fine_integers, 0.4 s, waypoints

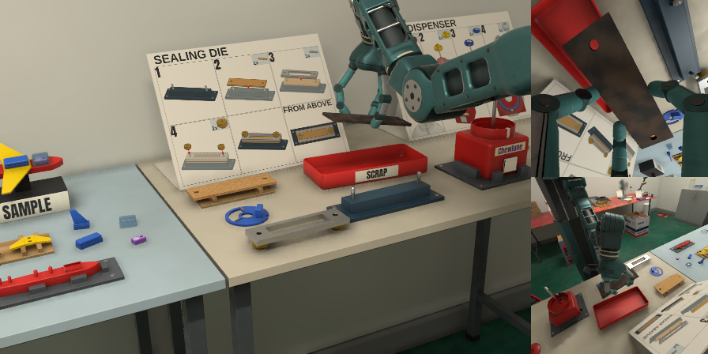R 574 -291 142, 10 17 -98, -3 99 17, 63, tips 0 -36 151, 42 24 153, -30 17 151. Base. Camera -109 801 517, 61 -70 -37, -76 -65 -4
57384,-29142,14225,-274,30312,2618,6261,0,-3595,15137,4174,2410,15291,-3002,1733,15130,0,0,0

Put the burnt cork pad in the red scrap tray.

58196,-29807,12807,-209,30191,2845,4794,0,-3275,15016,2422,1408,14942,-2481,1429,14959,-1,1,0
